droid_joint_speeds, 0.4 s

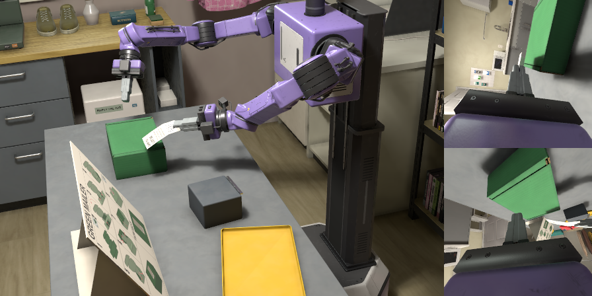R joints 74 32 119 72 -66 -84 -7, 665 -99 168, 27 56 -79, -91 42 -1, 0. L joints 117 53 33 131 -46 63 26, 541 137 153, 91 -39 -14, -15 0 -99, 0. Torso joints 724. Base. Camera 808 1725 923, -21 -86 -47, -96 27 -5

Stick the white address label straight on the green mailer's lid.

[0.00, 0.00, 0.00, 0.00, 0.00, 0.00, 0.00, 1.00, -0.26, -0.74, 0.37, -0.49, 0.36, 0.12, -0.01, 1.00, 0.000, 0.000, 0.000, 0.000]
